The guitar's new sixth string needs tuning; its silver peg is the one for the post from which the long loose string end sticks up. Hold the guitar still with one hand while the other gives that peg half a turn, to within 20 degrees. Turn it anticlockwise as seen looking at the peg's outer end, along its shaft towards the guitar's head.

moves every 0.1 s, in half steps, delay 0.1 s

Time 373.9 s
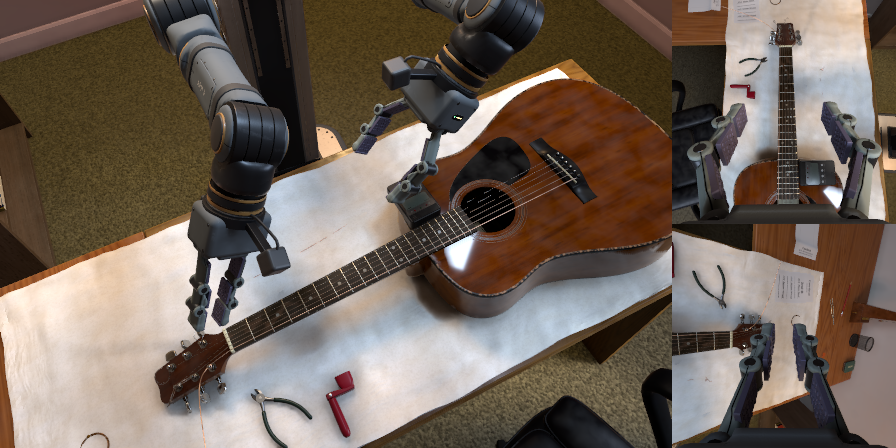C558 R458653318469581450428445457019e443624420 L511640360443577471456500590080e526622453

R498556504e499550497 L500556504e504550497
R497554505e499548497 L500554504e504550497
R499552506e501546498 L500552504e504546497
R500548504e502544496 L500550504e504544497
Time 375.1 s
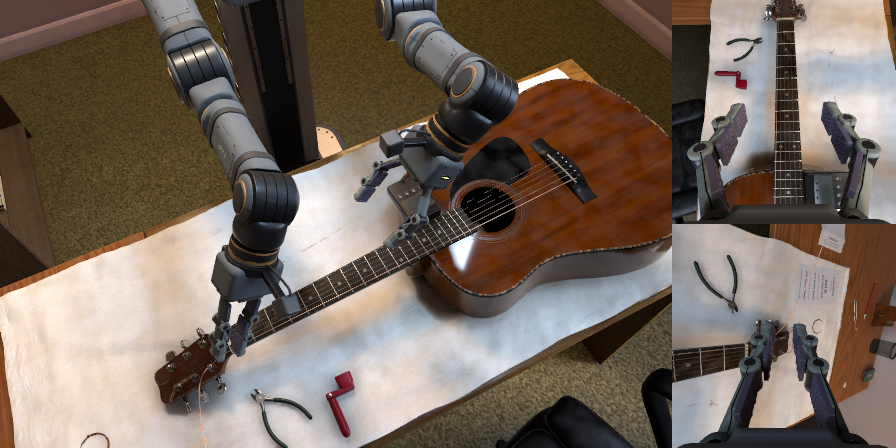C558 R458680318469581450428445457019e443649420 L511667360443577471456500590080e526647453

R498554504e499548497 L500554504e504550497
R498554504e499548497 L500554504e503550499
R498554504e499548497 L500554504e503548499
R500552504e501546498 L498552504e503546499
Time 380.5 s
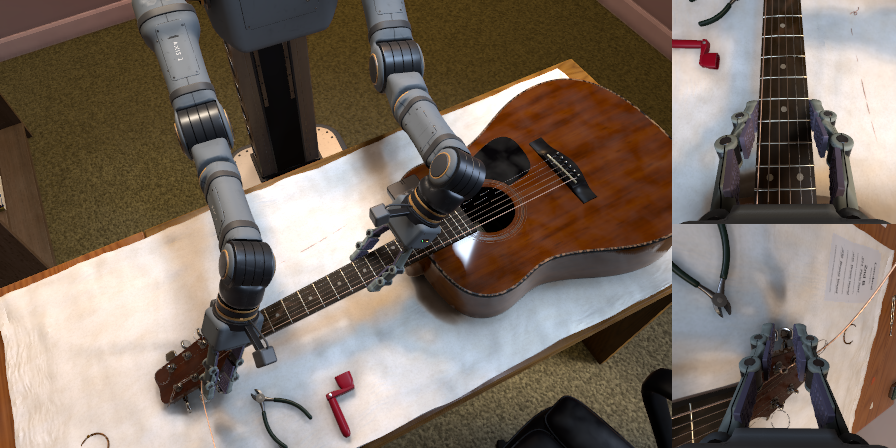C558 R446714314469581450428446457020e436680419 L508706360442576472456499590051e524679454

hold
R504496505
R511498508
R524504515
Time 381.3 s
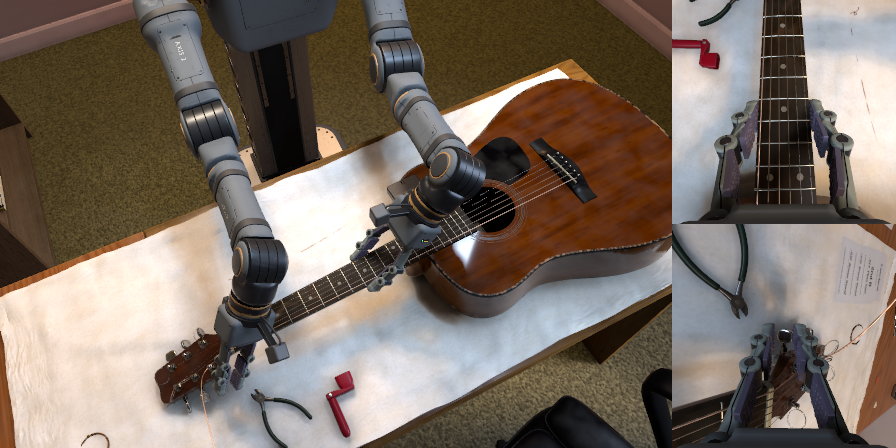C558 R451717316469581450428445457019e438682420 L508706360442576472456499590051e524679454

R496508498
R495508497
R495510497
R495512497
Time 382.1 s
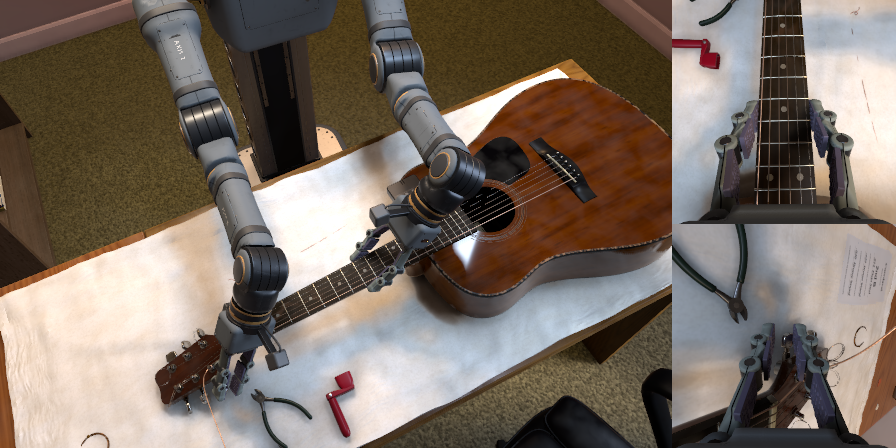C558 R450719315467580450429444457019e438680419 L508706360442577472456499590051e524678454

hold
R498494504496498503500
R500496504497498501480
hold
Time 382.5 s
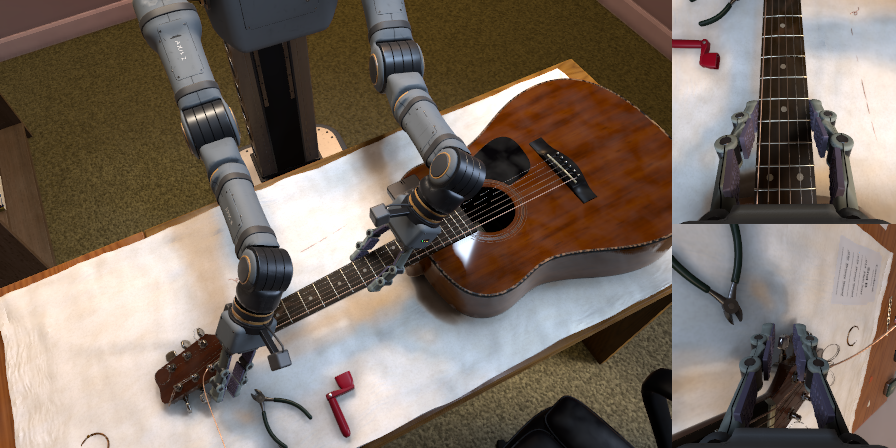C558 R449719314464577448432440458019e439681420 L508705360442576472456499590051e524679454

R499496502500500500500
hold
hold
R500498504
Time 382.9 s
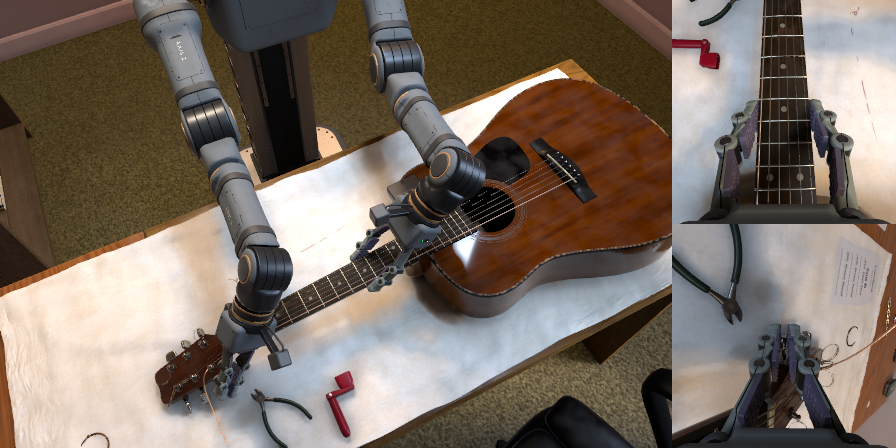C558 R449719314464577447432440459006e439681420 L508706360442576472456499590051e524679454

hold
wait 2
R500498504500500500514
hold
hold
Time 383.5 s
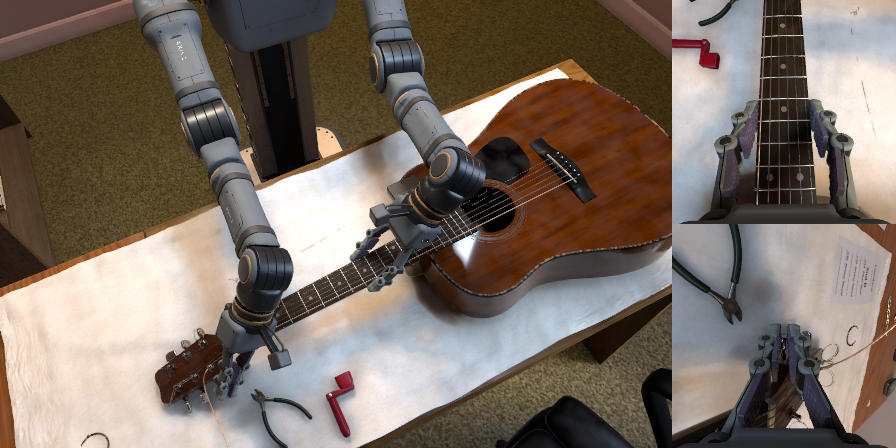C558 R449719314464577448431440459009e439681420 L508706360442576472456499590051e524679454

hold
hold
hold
R499492506502500496500
R502484510505500491500
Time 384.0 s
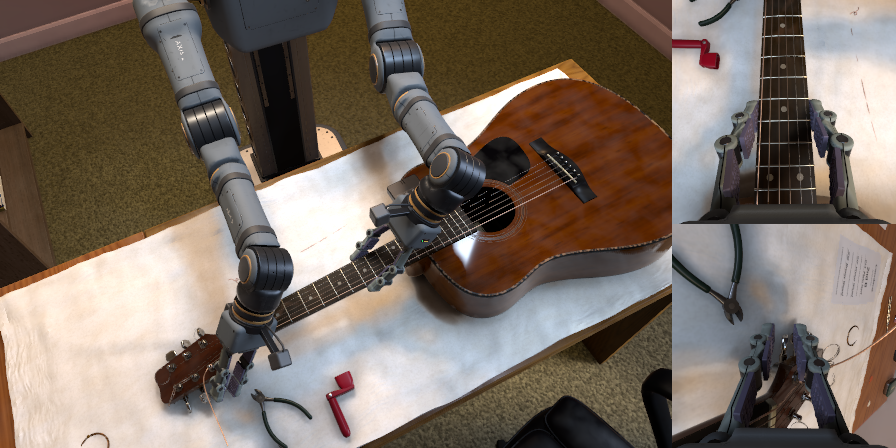C558 R449719314464577448431440459020e439681420 L508706360442576472456499590051e524679454

R508470515506500488500 L501500503500500500529
R518458518
R527444521
R535436523
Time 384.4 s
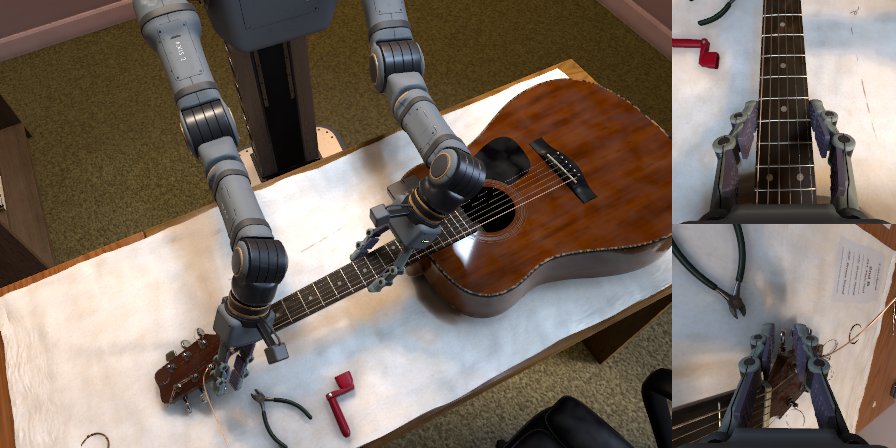C558 R451714316468581450428445457020e438681420 L508706360442577472456499590058e524678454

R535424527 L500492504
R537412533 L502484505
R533400535500500500540 L505466507
R529394535500500500540 L511438508
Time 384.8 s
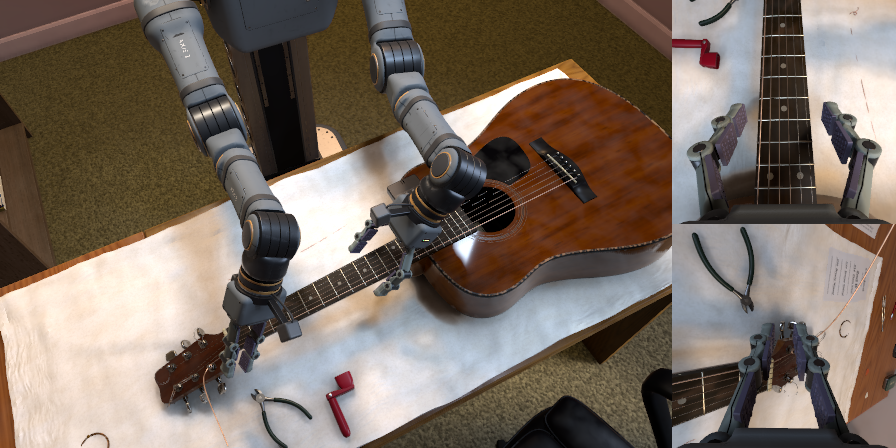C558 R457700321469581450428445457020e443679421 L508704360442576472456499590080e524678454

R522398532500500500540 L519414512
R513410527500500500540 L520398513
R507436522500500500540 L519400515
R502462513 L516414513
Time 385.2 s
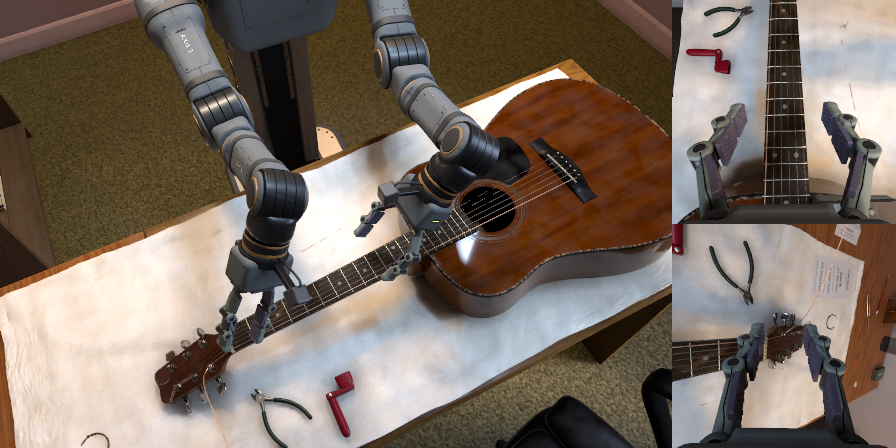C558 R460686325469581450428445457049e445675421 L511691361442577472456499590080e526675453

L511438510
hold
hold
hold
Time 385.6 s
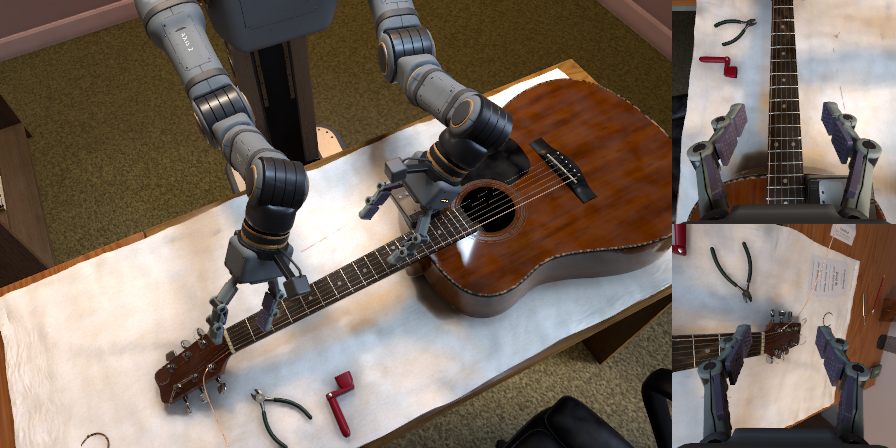C558 R461683326469581450428445457069e446674420 L513682362442577472456499590080e528669452

hold
hold
hold
hold
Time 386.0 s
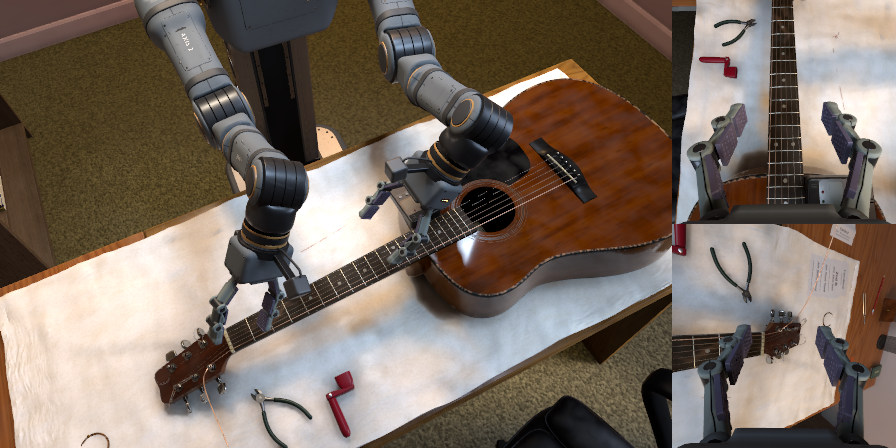C558 R461683326469581450428445457069e446673420 L513682362442576472456499590080e528669452

hold
hold
hold
hold
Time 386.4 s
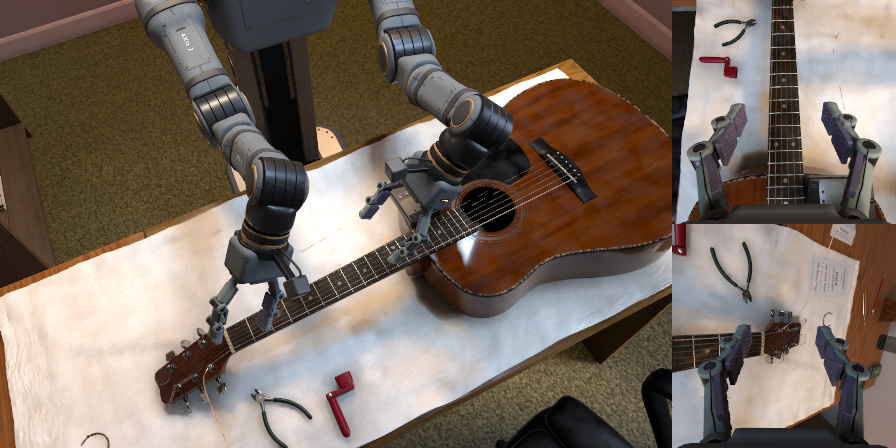C558 R461683326469581450428445457069e446673420 L513682362442576472456499590080e528669452

done
